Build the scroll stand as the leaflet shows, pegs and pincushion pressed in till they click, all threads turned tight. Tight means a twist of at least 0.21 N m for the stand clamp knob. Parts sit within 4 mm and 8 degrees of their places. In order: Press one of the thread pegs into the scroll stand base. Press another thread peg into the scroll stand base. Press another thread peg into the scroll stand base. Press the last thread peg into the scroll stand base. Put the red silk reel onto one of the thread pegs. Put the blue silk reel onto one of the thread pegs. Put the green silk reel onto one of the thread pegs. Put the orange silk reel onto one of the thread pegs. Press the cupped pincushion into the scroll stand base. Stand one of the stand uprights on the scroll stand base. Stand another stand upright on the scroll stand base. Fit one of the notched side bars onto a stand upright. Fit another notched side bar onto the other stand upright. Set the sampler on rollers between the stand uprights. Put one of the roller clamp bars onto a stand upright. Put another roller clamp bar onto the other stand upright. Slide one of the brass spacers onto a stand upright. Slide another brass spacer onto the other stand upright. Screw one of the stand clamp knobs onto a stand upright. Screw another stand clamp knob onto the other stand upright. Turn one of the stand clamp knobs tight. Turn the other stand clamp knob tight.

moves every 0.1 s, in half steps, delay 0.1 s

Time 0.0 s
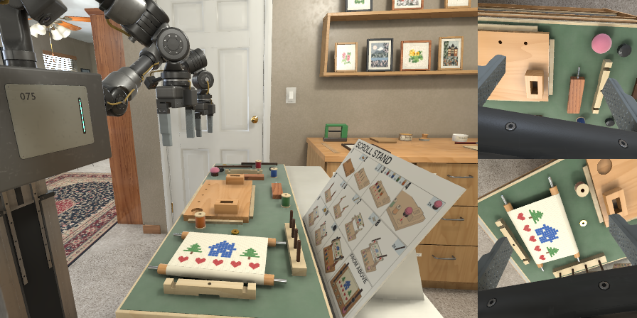C514 R468527414500600500527500596110e416432376 L469540527500600500527500596110e421449561

hold
B502500505
B506500518
B512500536
L500502503 B518501552
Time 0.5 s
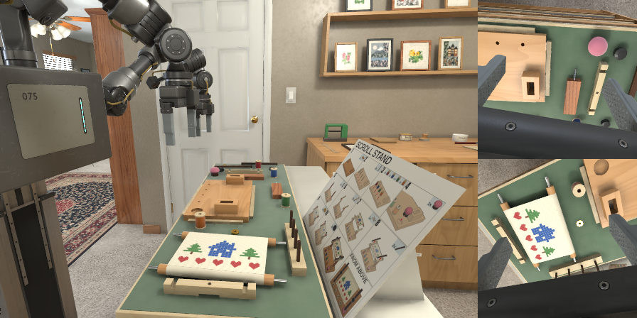C514 R469526417500600500524500597110e418432377 L467539530500600500524500597110e419449562

R503502505 L501502506 B522501562
B524501566
B523501563
R498498499 B519501556
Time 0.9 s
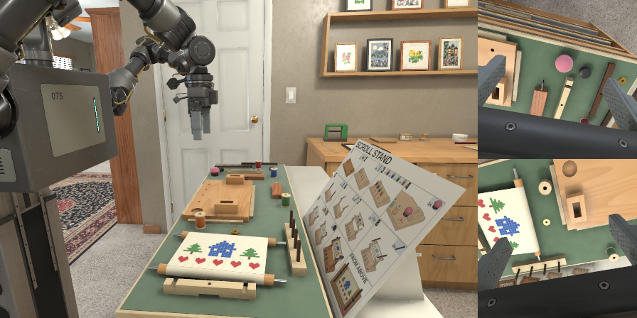C514 R480527438500600500505500600110e435432387 L456540548500600500505500600110e404449570

B515501544
L497498497 B510500528
R498498496 L500498497
L504498495
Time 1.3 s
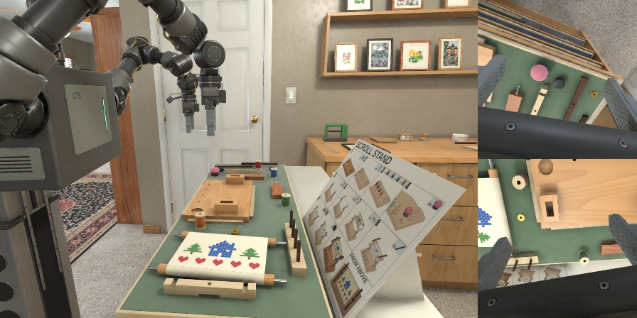C514 R484527451500600500494500600110e447432397 L448540558500600500494500600110e391449574

L501498496
hold
R500500500
hold
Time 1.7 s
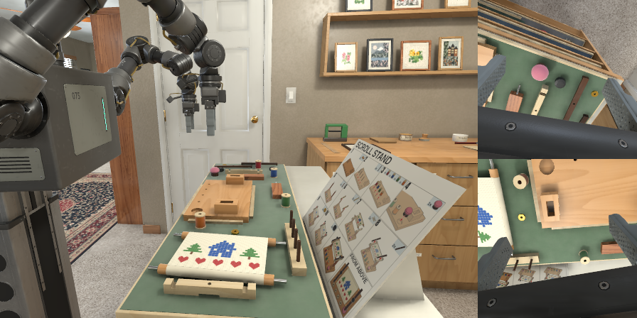C514 R484526450500600500494500600110e447432397 L448539557500600500494500600110e392449574

hold
hold
R504504495503504500460
R512510492504510501460
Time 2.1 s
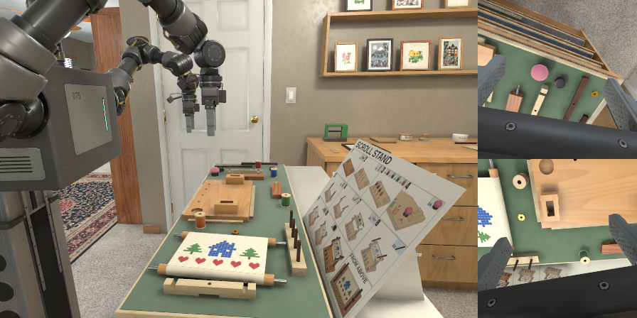C514 R484527450500600500494500600110e447432397 L448540557500600500494500600110e392449574

R524520486509518502460
R535528483515526504460
R542534478516530506460
R545536475518532507460
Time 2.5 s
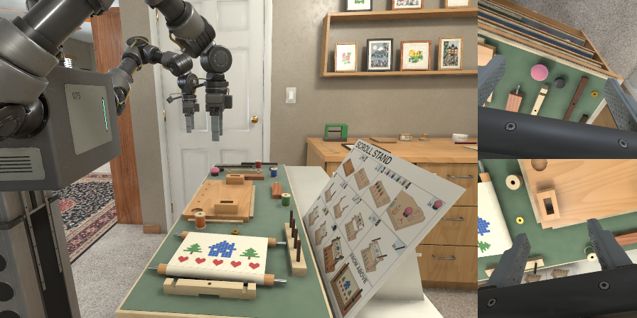C514 R489531447498600508509492599059e453434391 L448540557500600500494500600110e392449574

R543536476518532507471
R542534478516532508500
R542534478516532508500
R543534476515532510500e546548442
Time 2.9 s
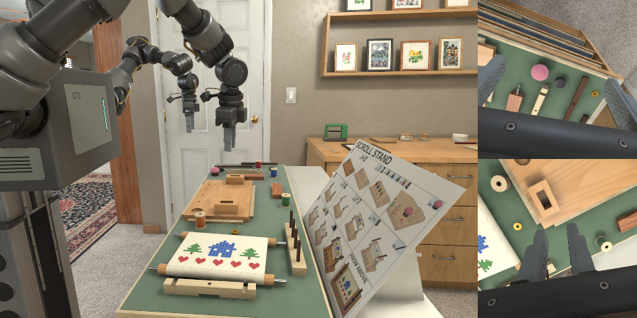C514 R498539442496598520532482593022e464442380 L448540557500600500494500600110e392449574

R545536475517532511500e548558439
R545536475515532513500e543560439
R543536476515532513500e535556446
R542534478515530513500
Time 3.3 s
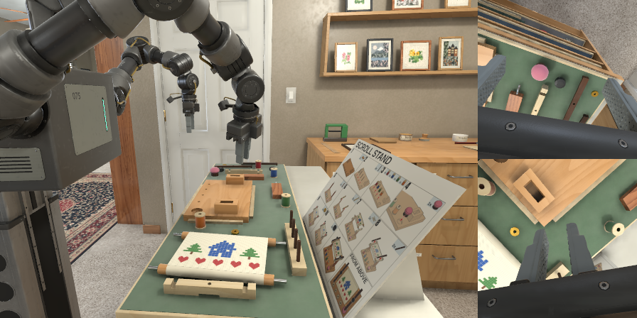C514 R508546437494594532554476580022e473453368 L448540557500600500494500600110e392449574

R542532478516530516500
R543534476516530516500
R545534475514530517500
R543534476514528517500
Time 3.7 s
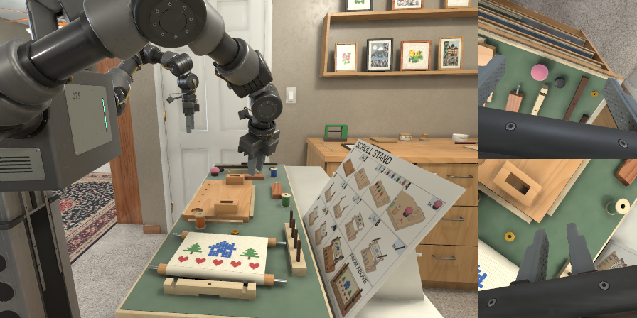C514 R517553432492589544573475564022e479465358 L448540557500600500494500600110e392449574

R545534477516528518500
R543534476515528520500
R543534476515528520500
R543534476515528520500
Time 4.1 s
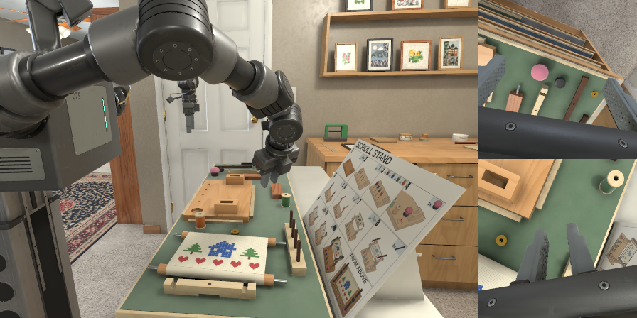C514 R526560427489583555587481545022e483477351 L448540557500600500494500600110e392449574

R543534476515526523500
R543532476514524524500
R538528480512522520500
R533526483510518516500
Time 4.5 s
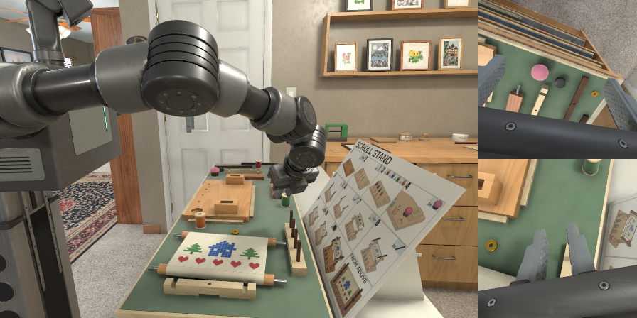C514 R535567422487575565596493527022e485490348 L448540557500600500494500600110e392449574

R522518490508514512500
R514510493504508508500
R507504495502504504500
hold
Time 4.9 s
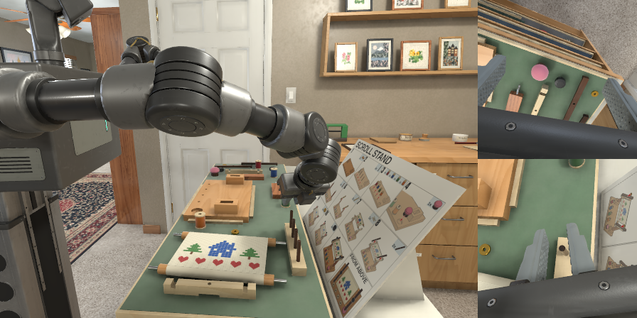C514 R539571420487571569598500518022e486498348 L448540557500600500494500600110e392449574

hold
hold
R500508500
R500522500
R497540500
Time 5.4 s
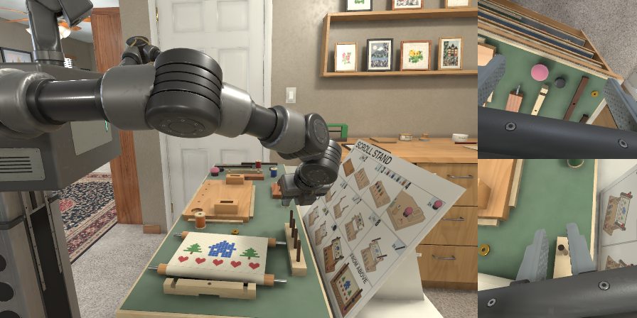C514 R539571420487571570598500518022e486499348 L448540557500600500494500600110e392449574

R498550499
R498546499
R500532500
R500514500
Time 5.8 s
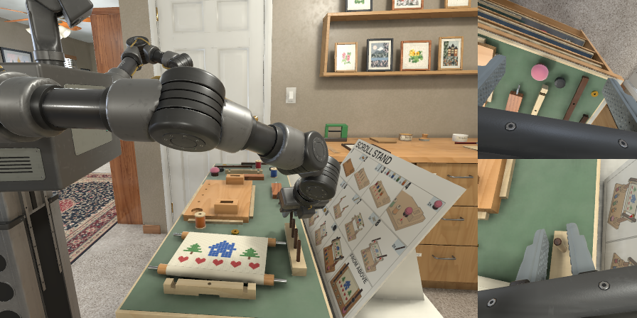C514 R539580420487571570598500518022e486505350 L448540557500600500494500600110e392449574

hold
hold
R498500499500502500478
hold
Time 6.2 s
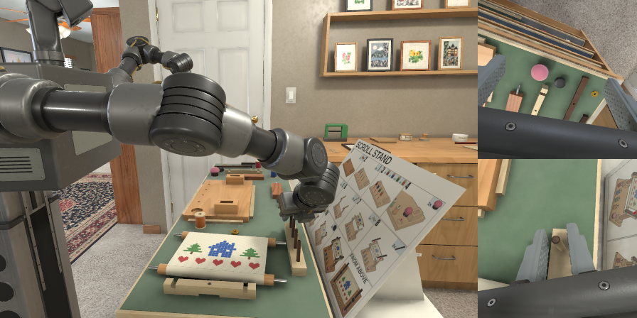C514 R539582420487571570598500518022e486506350 L448540557500600500494500600110e392449574

R501500498
hold
hold
hold
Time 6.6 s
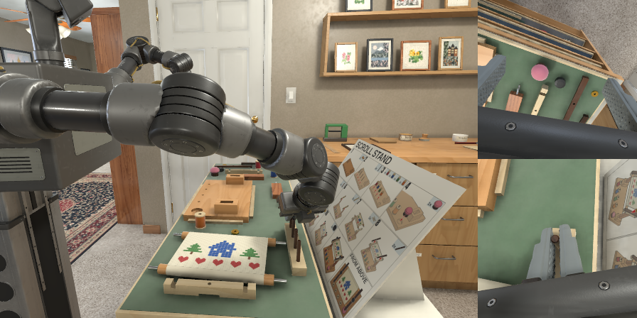C514 R539582420488571570599500517007e486506350 L448540557500600500494500600110e392449574

hold
hold
R500480500
R496460505
R477446525
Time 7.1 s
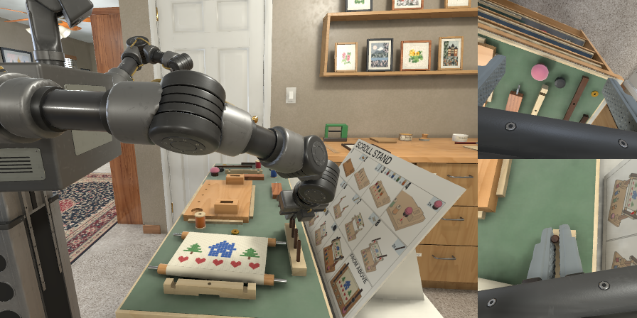C514 R539580420488571570599500517007e486505350 L448540557500600500494500600110e392449574

R456448549
R442462569
R436480577
R432494581500498500500
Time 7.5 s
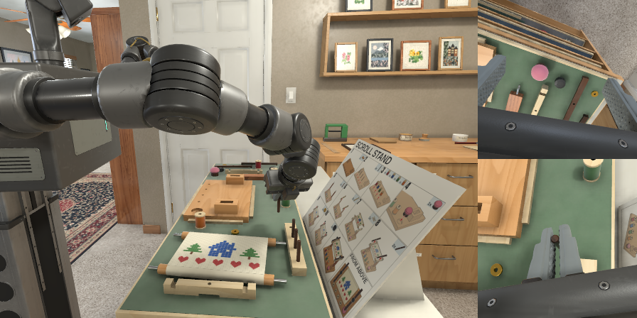C514 R530571431488571570599500517007e485498347 L448540557500600500494500600110e392449574

R431498583
R431500583
R429498582
R428498583
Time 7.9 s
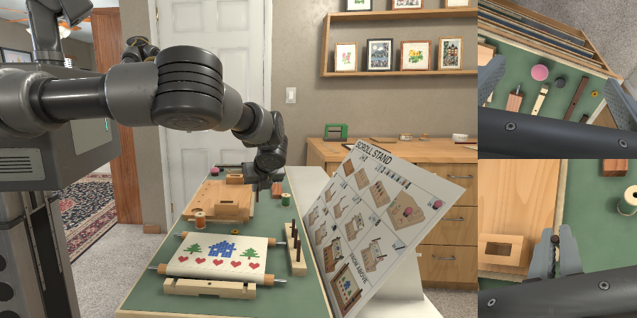C514 R516570448488571569598500518007e486497351 L448540557500600500494500600110e392449574

R430500584
R431500583
R431500583
R431500583
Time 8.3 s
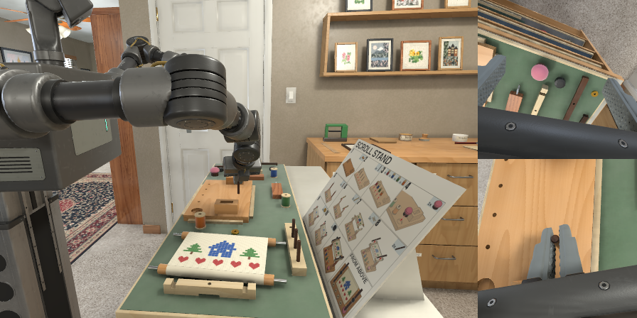C514 R501570466488571569598500518007e487498360 L448540557500600500494500600110e392449574

R429500582
R429500582e496502570
R431498583e494502573
R431498583e490504578
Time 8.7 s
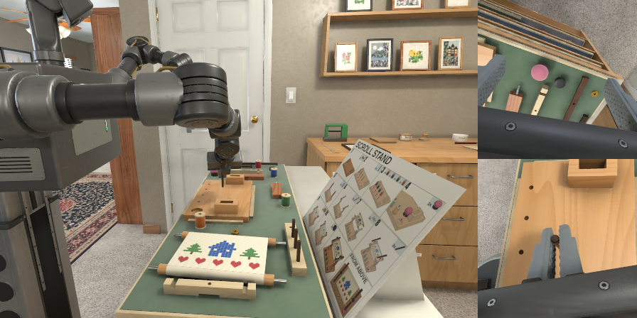C514 R487570483487571569598500518007e487499374 L448540557500600500494500600110e392449574

R431500583e486504579
R431500583
R432502581
R442510569
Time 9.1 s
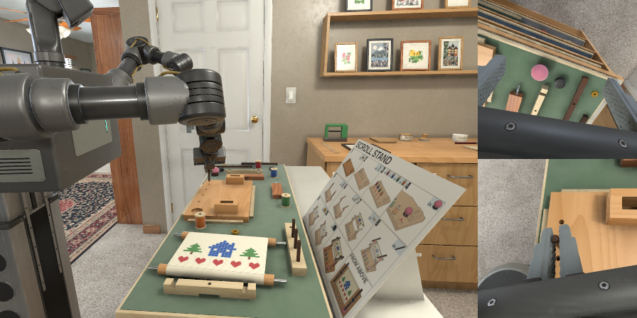C514 R471570502487571569598500518007e483501395 L448540557500600500494500600110e392449573

R455522551
R477518525
hold
hold
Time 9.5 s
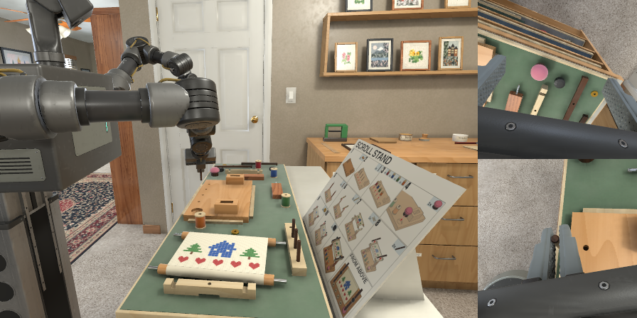C514 R465574510488571570598500518007e480504402 L448540557500600500494500600110e392449573

R498498499
hold
hold
hold
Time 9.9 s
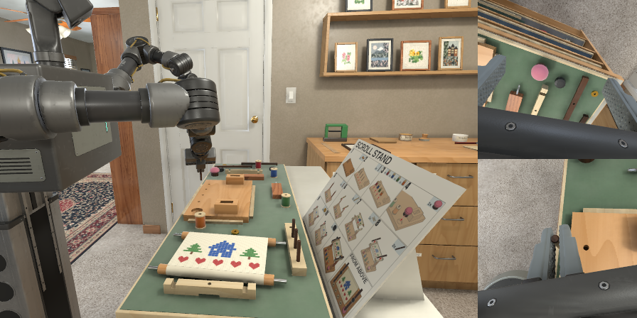C514 R465573510488571570598500518007e480504402 L448540557500600500494500600110e392449574

R501500498
hold
hold
hold
R504502501
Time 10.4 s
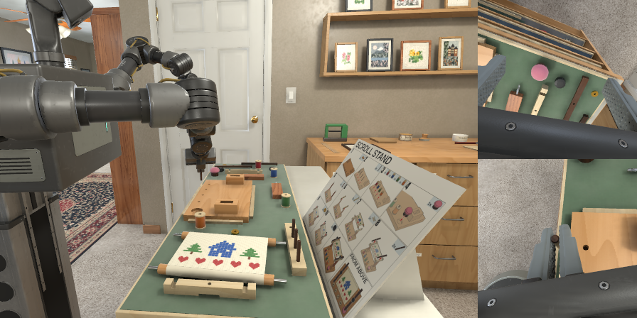C514 R465574509488571570598500518007e480504402 L448540557500600500494500600110e392449574

R510504501
R516506503
R523504504
R525504505
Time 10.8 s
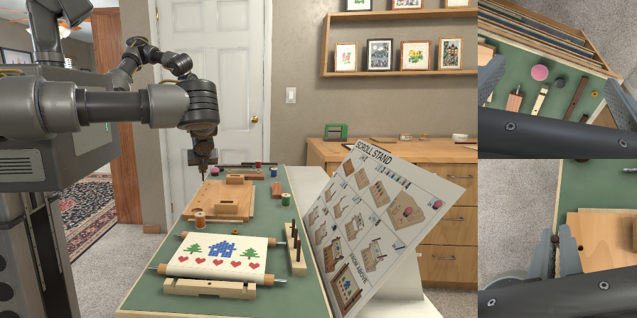C514 R467575510488571570598500518007e480504402 L448540557500600500494500600110e392449574

R525504505
R517506504
R514506502
R507512501
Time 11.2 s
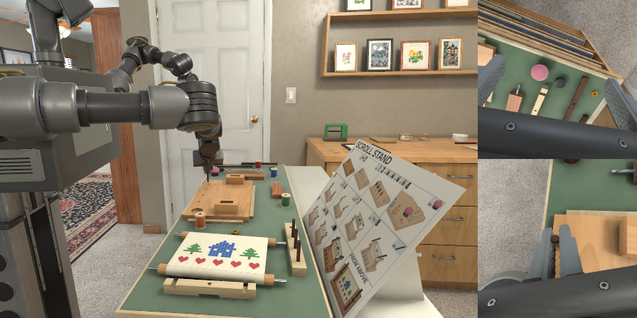C514 R472576511487571569598500518007e480505403 L448540557500600500494500600110e392449574

R503516500
R500518500
R500514500
hold
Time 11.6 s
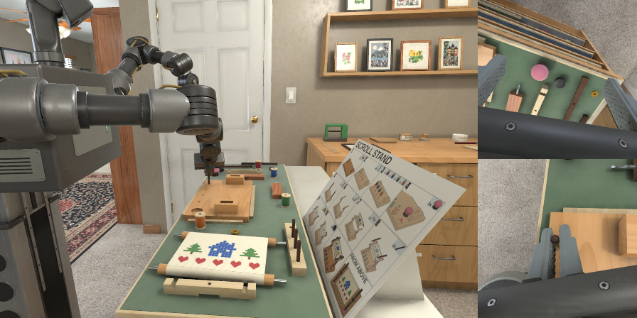C514 R472578511487571570598500518007e480507403 L448540557500600500494500600110e392449574

hold
R500508500500500500500
hold
hold
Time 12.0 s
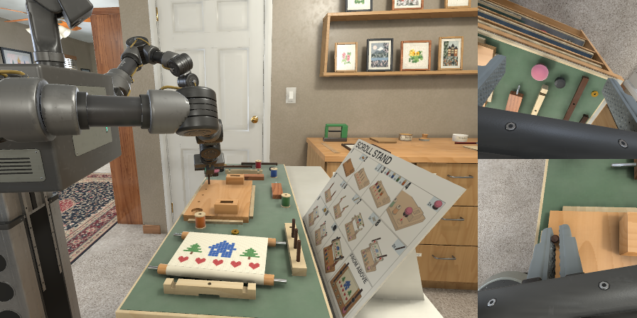C514 R473579511488571570598500518007e480508403 L448540557500600500494500600110e392449574

R500502500
R500506500
R500512500
R500518500
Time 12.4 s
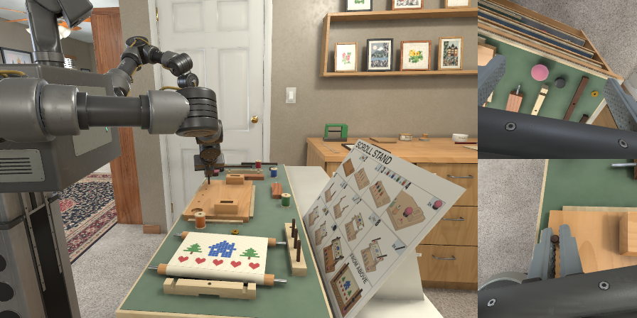C514 R472580511488570570598499518007e480508403 L448540557500600500494500600110e392449574

R500520500
R500522500
R500522500
R500518500
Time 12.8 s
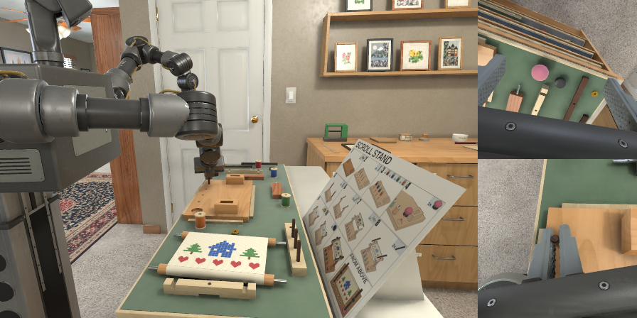C514 R472582511488570571598499518007e480511403 L448539557500600500494500600110e392449574

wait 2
R500512500
R500506500
R500500500
R500496500
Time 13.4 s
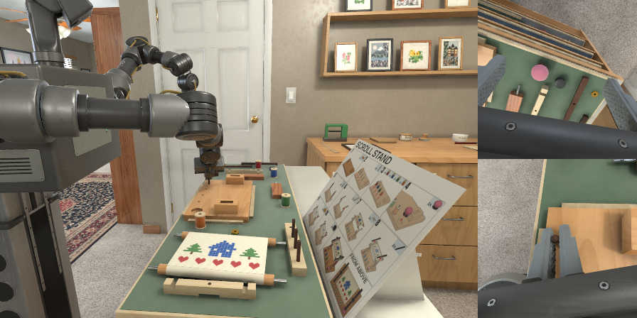C514 R473582511488570570598499518007e480511403 L448540557500600500494500600110e392449574

R500494500
hold
hold
R500498500
R500500500500500500511
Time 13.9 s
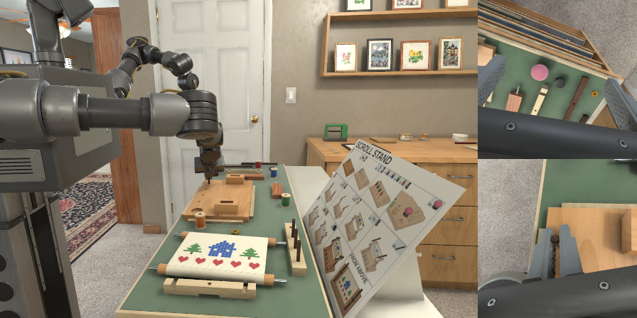C514 R473582511488571570598500518007e480510403 L448540557500600500494500600110e392449573

hold
hold
hold
hold
hold
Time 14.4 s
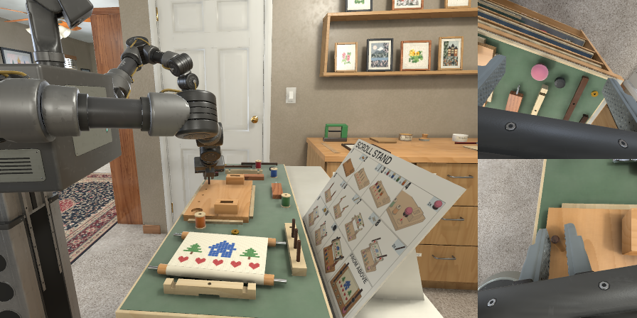C514 R473582511488571570598500518018e480510404 L448540557500600500494500600110e392449574

hold
R500488500
R500474500
R500450500
R504436493
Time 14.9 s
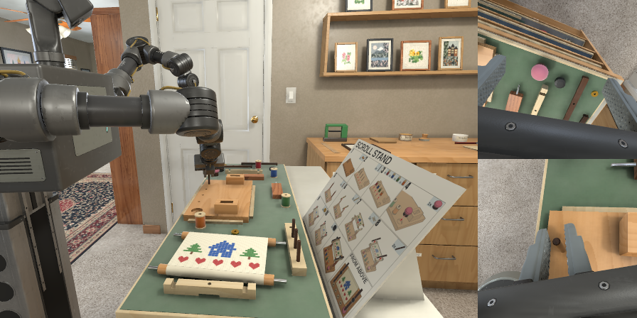C514 R473578511488571570598500518018e480508403 L448540557500600500494500600110e392449574

R521448465498500499500
R541472432496500499508
R556490411494500501500
R560498407494500501500
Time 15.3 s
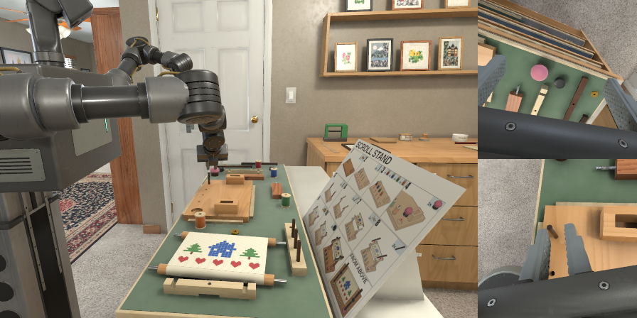C514 R478569502488572568598499517018e483500396 L448540557500600500494500600110e392449574

R560502407493500499500e516478428
R558500408491500498500e512472429
R558498408493500499500e508474434
R558500405493500499500e506484430
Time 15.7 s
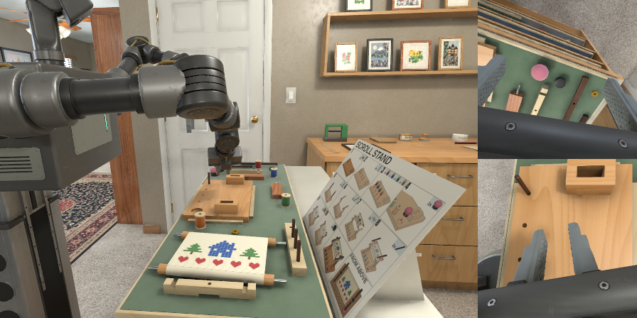C514 R491569482489575565599499517026e486496381 L448540557500600500494500600110e392449574

R560498407493500499500e503482437
R560500407493498499500
R560500407493498499500
R560500407493500499500
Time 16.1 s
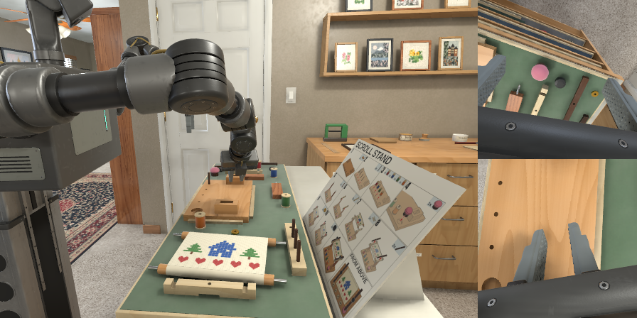C514 R503569463489578561598500518026e487492367 L448540557500600500494500600110e392449574

R560498407493500499500
R558500405491500498500
R560500407491500498500
R558500408493500499500
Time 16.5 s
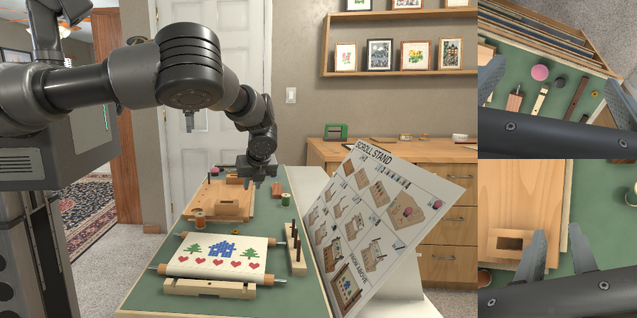C514 R515569443490582557598500518026e486489356 L448540557500600500494500600110e392449574

R560498407493500499500
R561498405493500499500
R558500408493500499500
R558502408494500498500
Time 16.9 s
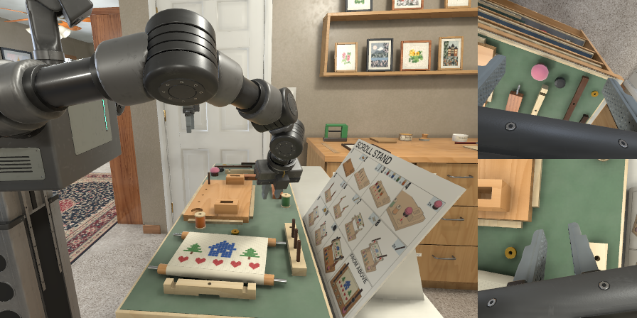C514 R528569423490584553598500518026e485487350 L448540557500600500494500600110e392449574

R551508417494500498500
R545512428494500498500
R527512458
hold
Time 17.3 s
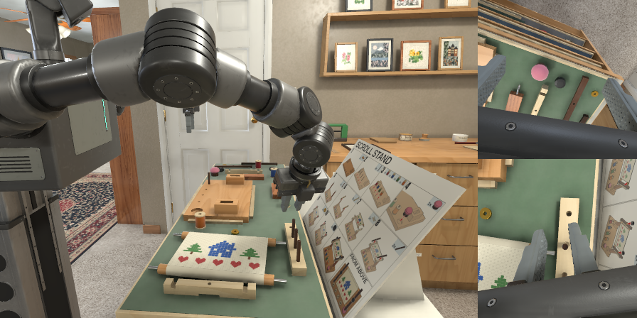C514 R538570407492586550598499518026e484487348 L448540557500600500494500600110e392449574

R500502500
hold
hold
R500510500
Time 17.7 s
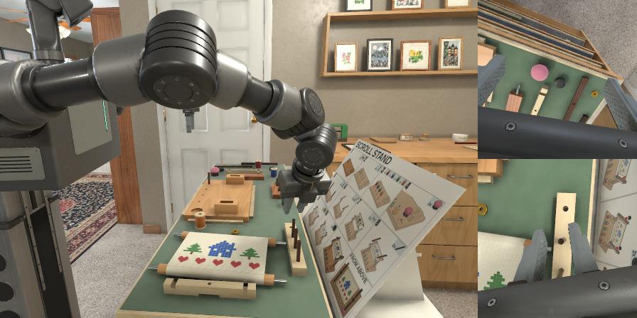C514 R538571407491587549598499518026e484487348 L448540557500600500494500600110e392449574

R501522498499502502500
R498542499
R500552500
R498548499
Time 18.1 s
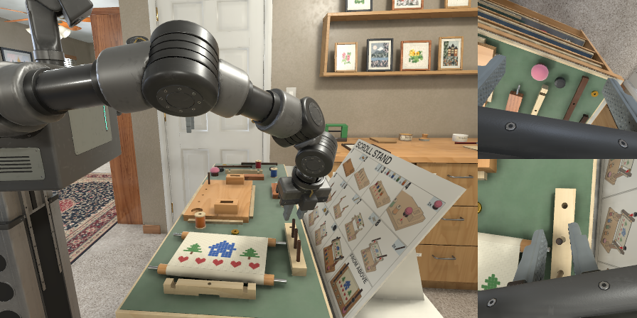C514 R538577407491587549599500517026e485490349 L448540557500600500494500600110e392449574

R501532498
R500516497
hold
R500500500
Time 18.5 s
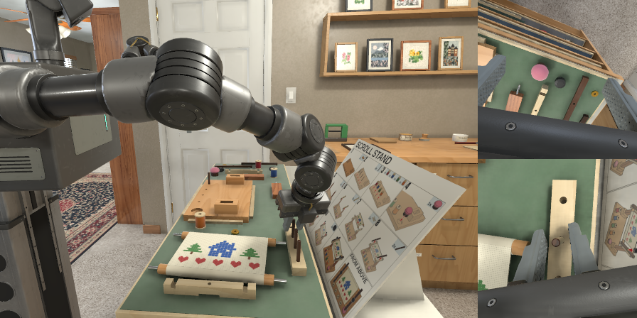C514 R538583406491587549599500517026e486495350 L448540557500600500494500600110e392449574

R500500500500500500474
hold
R500500500
hold
hold
